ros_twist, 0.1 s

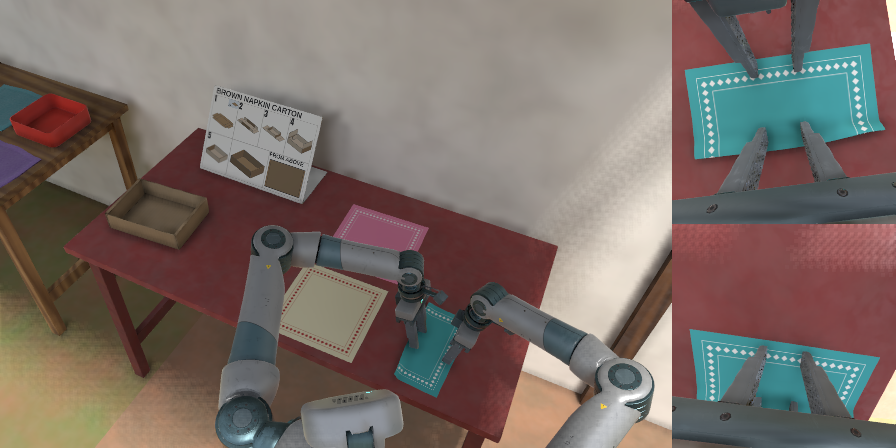R 614 -14 820, 0 21 -98, -100 -2 0, 48. L 613 83 821, 1 -21 -98, -100 -3 0, 47. Base. Camera -310 -153 2158, 62 34 -70, 49 -87 2

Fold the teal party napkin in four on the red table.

right_twist: {linear: {x: 0.000, y: 0.000, z: -0.012}, angular: {x: 0.00, y: 0.00, z: 0.00}}
right_gripper: {position: 0.048}
left_twist: {linear: {x: -0.007, y: -0.008, z: -0.032}, angular: {x: 0.00, y: 0.00, z: 0.00}}
left_gripper: {position: 0.047}
cmd_vel: {linear: {x: 0.000, y: 0.000}, angular: {z: 0.00}}
